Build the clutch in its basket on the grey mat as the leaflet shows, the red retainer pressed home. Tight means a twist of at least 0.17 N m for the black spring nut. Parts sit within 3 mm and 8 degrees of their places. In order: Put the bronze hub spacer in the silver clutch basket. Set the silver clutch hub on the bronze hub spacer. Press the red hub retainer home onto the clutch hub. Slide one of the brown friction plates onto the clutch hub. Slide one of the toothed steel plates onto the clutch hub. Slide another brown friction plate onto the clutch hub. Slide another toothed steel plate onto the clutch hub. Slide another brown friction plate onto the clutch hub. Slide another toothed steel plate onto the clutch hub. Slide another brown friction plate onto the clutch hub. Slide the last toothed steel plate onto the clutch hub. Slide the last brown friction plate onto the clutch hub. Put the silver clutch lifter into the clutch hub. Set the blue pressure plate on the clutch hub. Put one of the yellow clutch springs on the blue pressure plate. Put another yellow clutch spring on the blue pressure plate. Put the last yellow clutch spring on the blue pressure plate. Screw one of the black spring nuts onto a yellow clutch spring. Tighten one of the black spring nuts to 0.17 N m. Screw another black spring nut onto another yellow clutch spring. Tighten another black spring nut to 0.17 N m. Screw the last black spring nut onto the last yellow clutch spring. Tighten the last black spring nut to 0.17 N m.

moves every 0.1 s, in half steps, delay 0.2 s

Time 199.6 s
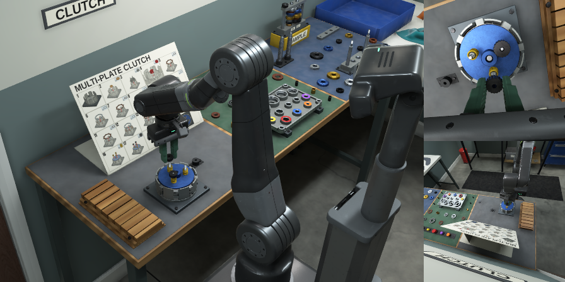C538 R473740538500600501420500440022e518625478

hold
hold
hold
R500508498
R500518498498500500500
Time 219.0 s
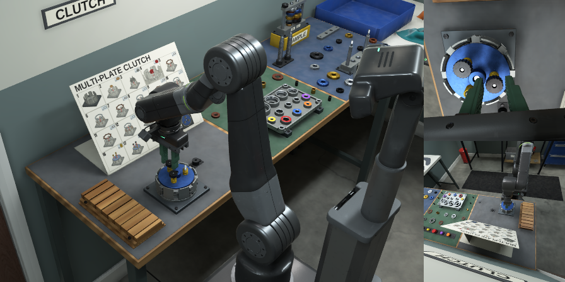C538 R474746538500600500410500544031e514627481

R502498499502384500500
R502498500500390500500
R500498500500432500500
R500500500500478500500
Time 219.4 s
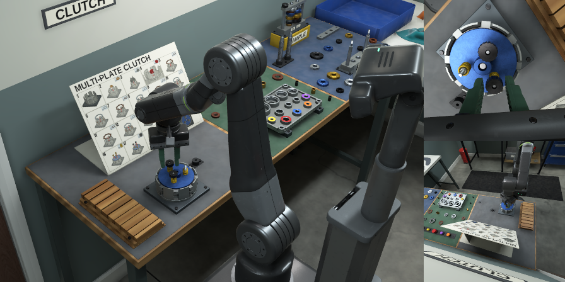C538 R474746538500600500409500458029e515627481

hold
hold
hold
hold
R500500498500550500500
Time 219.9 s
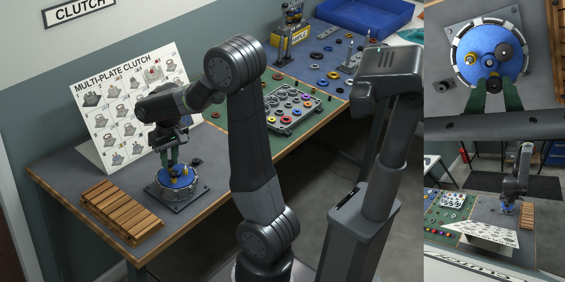C538 R473746538500600500419500441022e514627481

R500500498500600500500
R502500500500614502500
R502500500500616502500
R500500500500618500500
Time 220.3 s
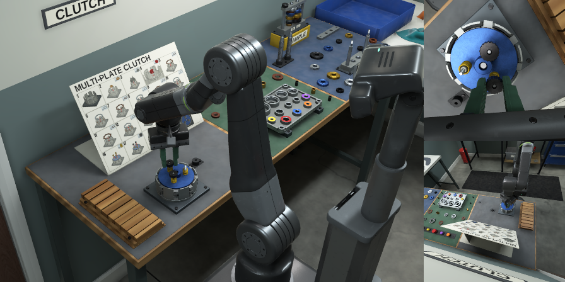C538 R474746538500600500400500496022e515627481

R500500500500618500500
R500500500500618500500
R502500500500618500500
R502500499502616500500
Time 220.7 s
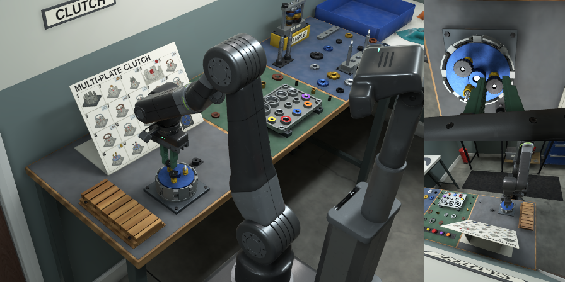C538 R473746538500600500435501576022e514627481

R502500499502616500500
R502500500500618500500
R502500500500618500500
R502500499500618500500
